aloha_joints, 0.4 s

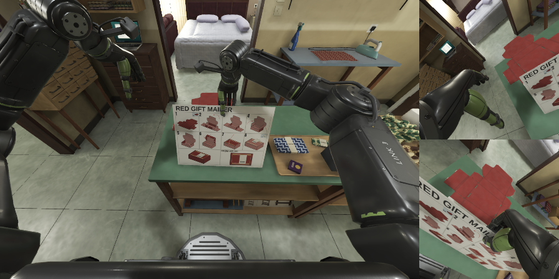R joints 93 16 -82 70 76 -88 52, 573 -51 1056, -34 0 -94, 94 1 -34, 0, tips 15 39 124, 21 52 125, 4 52 124, -12 51 122, -28 51 109. L joints 91 48 -58 99 67 -97 43, 538 245 1186, 0 0 -100, -100 0 0, 96, tips 15 12 123, 21 -106 124, 4 -106 125, -13 -107 122, -28 -104 102. Torso joints 454. Base. Head 0 49. Camera 103 1 1420, 66 0 -75, 0 -100 0
[1.580, 0.839, -1.005, 1.730, 1.174, -1.690, 0.747, 1.00, 0.015, 0.012, 0.123, 0.021, -0.106, 0.124, 0.004, -0.106, 0.125, -0.013, -0.107, 0.122, -0.028, -0.104, 0.102, 1.621, 0.287, -1.433, 1.219, 1.328, -1.539, 0.909, 0.00, 0.015, 0.039, 0.124, 0.021, 0.052, 0.125, 0.004, 0.052, 0.124, -0.012, 0.051, 0.122, -0.028, 0.051, 0.109, 0.454, 0.000, 0.000, 0.000, 0.001, 0.852]

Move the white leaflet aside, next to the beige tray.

[1.580, 0.840, -1.005, 1.731, 1.174, -1.690, 0.748, 1.00, 0.015, 0.012, 0.123, 0.021, -0.106, 0.124, 0.004, -0.106, 0.125, -0.013, -0.107, 0.122, -0.028, -0.104, 0.102, 1.668, 0.272, -1.406, 1.188, 1.351, -1.590, 0.888, 0.00, 0.017, 0.056, 0.117, 0.020, 0.043, 0.121, 0.004, 0.050, 0.123, -0.012, 0.048, 0.120, -0.027, 0.050, 0.109, 0.454, 0.000, 0.000, 0.000, 0.000, 0.852]
